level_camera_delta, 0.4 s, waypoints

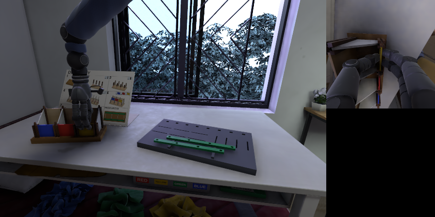R -324 293 671, 1 100 -6, 8 -6 -100, 0, tips 0 -12 176, 15 11 178, -15 11 177. Base. Camera 367, 0 31 95, 100 -1 0

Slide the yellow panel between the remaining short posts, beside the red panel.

R500501500500501500503t500498500i500502500m500502500 B500500500
